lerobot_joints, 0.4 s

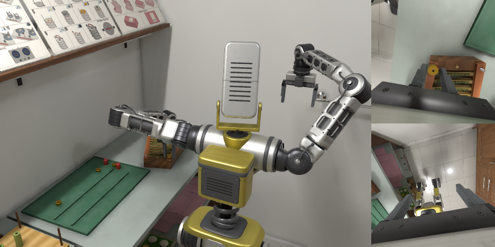R joints 154 29 -121 88 -38 99 -132, 376 -148 434, 0 0 -100, 0 -100 0, 110. L joints 43 99 -60 120 87 -72 30, 296 429 76, 0 0 -100, -12 99 0, 35. Torso joints 390. Base. Camera -1030 -328 960, 81 41 -42, 44 -90 -1
{"right_j1.pos": 153.5, "right_j2.pos": 28.7, "right_j3.pos": -121.0, "right_j4.pos": 88.2, "right_j5.pos": -37.7, "right_j6.pos": 99.4, "right_j7.pos": -131.7, "right_grip.pos": 100, "left_j1.pos": 43.2, "left_j2.pos": 99.3, "left_j3.pos": -60.1, "left_j4.pos": 120.3, "left_j5.pos": 87.4, "left_j6.pos": -72.5, "left_j7.pos": 30.1, "left_grip.pos": 32, "t1.pos": 389.8, "forward.pos": 0.0, "left.pos": 0.0, "turn_left.pos": 0.0}

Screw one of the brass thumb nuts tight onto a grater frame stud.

{"right_j1.pos": 153.5, "right_j2.pos": 28.7, "right_j3.pos": -121.0, "right_j4.pos": 88.3, "right_j5.pos": -37.7, "right_j6.pos": 99.3, "right_j7.pos": -131.7, "right_grip.pos": 100, "left_j1.pos": 43.5, "left_j2.pos": 99.5, "left_j3.pos": -60.5, "left_j4.pos": 120.5, "left_j5.pos": 87.2, "left_j6.pos": -72.1, "left_j7.pos": 79.2, "left_grip.pos": 32, "t1.pos": 390.0, "forward.pos": 0.2, "left.pos": 0.0, "turn_left.pos": 0.0}
